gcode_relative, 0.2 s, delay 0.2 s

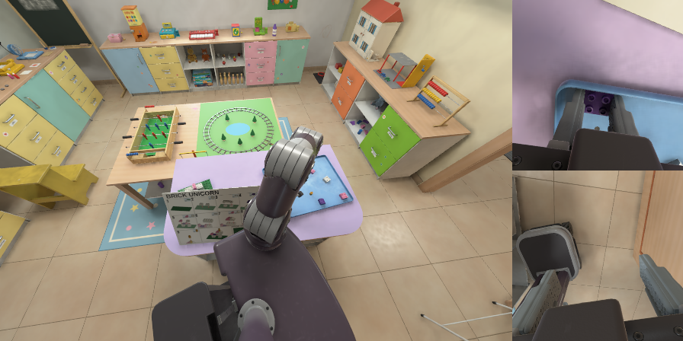R 322 -433 1031, 0 0 -100, 0 -100 0, 94. L 231 307 798, -1 -1 -100, 18 98 -1, 31. Base. Head 65 56. Camera -28 64 1675, 24 51 -83, 91 -42 0

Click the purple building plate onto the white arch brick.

T2 G91 G1 X0.2 Y0.3 Z11.1 A0.3 B0.5 C0.0 S0.2
